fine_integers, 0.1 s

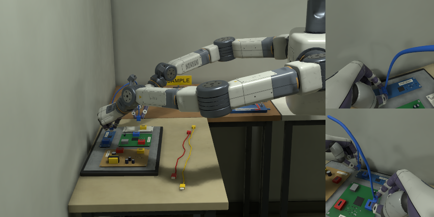R 696 -49 98, -4 57 -82, 99 14 5, 4, tips 15 33 124, 16 59 126, 7 45 65, -10 43 57, -22 41 52. L 776 77 98, 8 -55 -83, -99 -11 -2, 3, tips 15 -34 124, 16 -60 126, 7 -45 63, -10 -43 56, -22 -41 51. Base. Camera 332 1670 678, 15 -94 -30, -99 -15 -3
69645,-4904,9765,-17293,-20120,-5943,440,1526,3257,12421,1555,5919,12611,654,4474,6471,-994,4259,5748,-2204,4129,5240,77571,7672,9807,20004,-18046,6303,329,1506,-3410,12414,1551,-5966,12582,665,-4512,6293,-1016,-4276,5599,-2206,-4131,5105,0,0,0

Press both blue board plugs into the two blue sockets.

70122,-3313,7780,-16721,-19223,-6802,0,1612,4003,12220,1663,5174,12390,650,4477,6487,-999,4263,5745,-2099,4047,5232,79484,7344,7819,19193,-17521,7393,0,1695,-4866,11929,1769,-4455,12069,658,-4528,6329,-1034,-4312,5639,-2172,-4133,5113,5,1,0
